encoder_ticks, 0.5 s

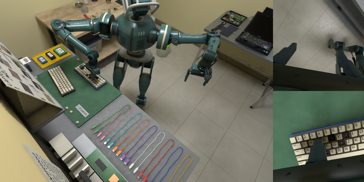R joints 102 62 -123 137 -114 74 -71, 329 -246 860, 16 -9 -98, -49 -87 0, 0. L joints 32 102 -16 109 105 -102 16, 322 471 1068, 0 0 -100, 0 -100 0, 110. Torso joints 373. Base. Camera 1074 210 1825, -60 -8 -80, -24 97 8
3206,2753,643,3610,750,2887,1237,0,2412,3205,1870,3290,3245,883,2230,110,373,0,0,2048

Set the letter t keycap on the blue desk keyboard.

3206,2668,715,3339,891,2865,1057,26,2411,3205,1870,3290,3245,884,2230,110,373,0,0,2048
